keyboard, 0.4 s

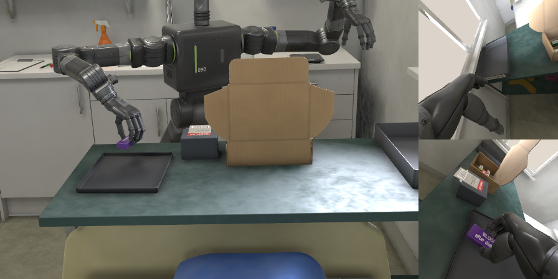R -275 541 1673, 0 100 0, 95 0 -30, 31, tips 16 23 124, 21 69 125, 4 69 125, -13 68 122, -27 66 109. L 528 328 2036, 0 100 0, -45 0 89, 96, tips 15 12 123, 21 -106 124, 4 -106 125, -13 -107 122, -28 -104 102. Base. Camera 628, -1 32 95, 100 4 0

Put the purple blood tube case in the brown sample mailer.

R> d61 r28 w6 e16 x15
